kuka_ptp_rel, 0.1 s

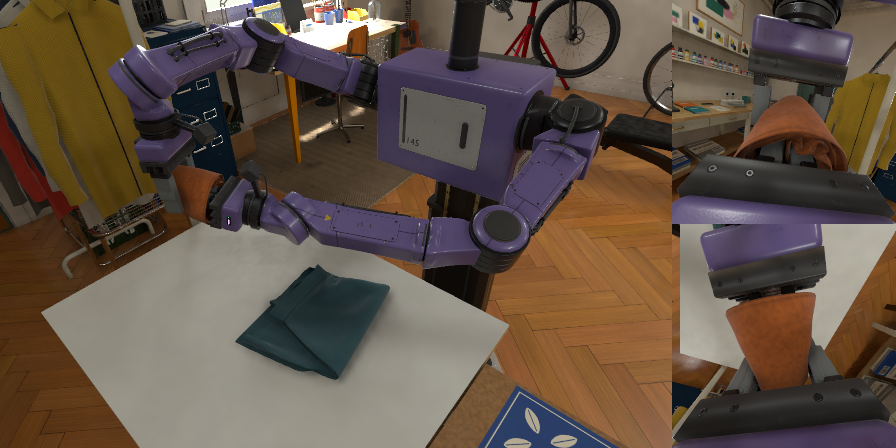R joints 123 25 58 56 -19 -115 122, 622 -232 1169, 0 0 -100, 86 50 0, 54. L joints 72 3 104 70 -87 9 149, 623 -229 1182, 49 -85 21, -86 -50 -2, 11. Torso joints 791. Base. Camera 904 400 1567, -58 -54 -60, -65 76 -5

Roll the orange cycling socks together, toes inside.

R: PTP_REL {A1 0.02, A2 0.02, A3 0.00, A4 0.05, A5 -0.01, A6 0.01, A7 0.01}
R: GRIP(50.9)
L: PTP_REL {A1 0.15, A2 0.70, A3 -0.42, A4 0.95, A5 2.04, A6 0.39, A7 -1.84}
L: GRIP(13.4)
